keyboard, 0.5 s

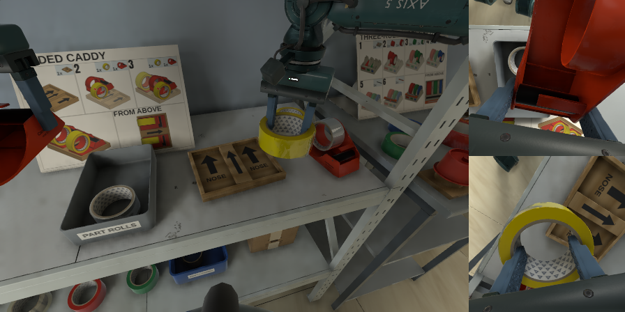R 105 233 363, -1 100 0, -89 -1 45, 56. L -319 163 272, 0 100 -9, -100 0 -6, 75. Base. Head -3 40. Camera 414, 0 64 76, 100 0 0

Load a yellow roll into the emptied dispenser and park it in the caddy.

R> z5 L> x15 B 3 18 -10.6
